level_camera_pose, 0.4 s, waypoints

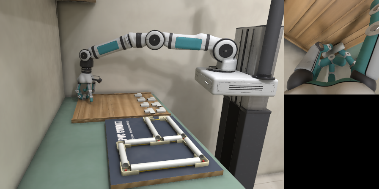R -337 360 1140, -8 100 -2, -97 -8 -21, 28, tips 0 -7 145, 111 -36 130, 16 25 146, -17 24 145, 20 6 93. Base. Camera 387, 1 28 96, 100 -3 0
R416590535492600498403492479028t500500500i500500500m500500500r500500500l500500500 B500500500

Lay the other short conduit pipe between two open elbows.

R417585534493600498403493477013t500508495i501500499m500495498r500496499 B499500500
